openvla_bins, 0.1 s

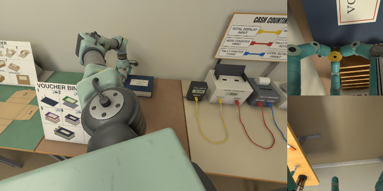R 436 799 -135, 0 68 73, 71 -52 48, 142, tips 0 -101 134, 88 51 134, -88 50 134. L -132 -134 907, 0 68 73, 29 70 -65, 20, tips 0 18 131, 16 -9 131, -16 -9 131. Base. Head 72 47. Camera 642, 0 -68 -74

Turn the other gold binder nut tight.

128 128 128 128 128 128 255 128 128 128 128 128 128 128 128 128 128 128 128 128 128 128 10 128 128 128 129 127 129 127 127 129 128 128 128 128 128
